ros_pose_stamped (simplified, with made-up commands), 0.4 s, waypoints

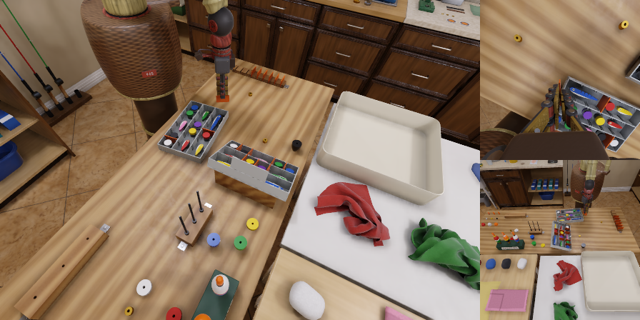R 421 247 106, -1 1 -100, 94 -33 -1, 2. Base. Camera 1139 -46 707, -52 29 -81, 43 90 5
pose: {position: {x: 0.4206, y: 0.2469, z: 0.1057}, orientation: {x: -0.815, y: -0.580, z: 0.002, w: 0.007}}
gripper: {position: 0.0020}
base: {forward: 0.0000, left: 0.0000, turn_left: 0.000}

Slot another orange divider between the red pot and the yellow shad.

pose: {position: {x: 0.5359, y: 0.1298, z: 0.1008}, orientation: {x: -0.920, y: -0.393, z: 0.001, w: 0.001}}
gripper: {position: 0.0000}
base: {forward: -0.0001, left: 0.0000, turn_left: 0.000}
